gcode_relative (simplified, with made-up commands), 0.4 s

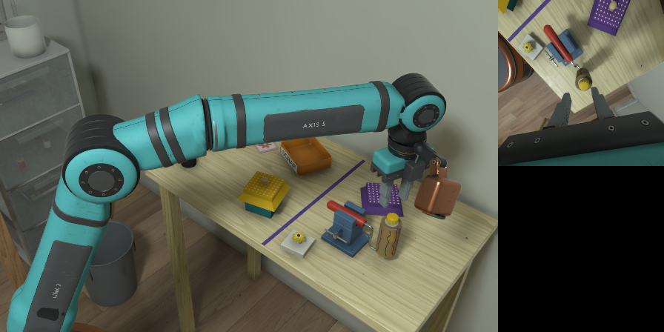R 798 -308 195, 0 0 -100, 99 -15 0, 38. Camera 120 -799 902, 43 65 -62, 83 -56 -1

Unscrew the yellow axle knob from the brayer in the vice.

G91 G1 X3.6 Y-2.6 Z-37.4 A0.1 B0.1 C-16.5 S38.0
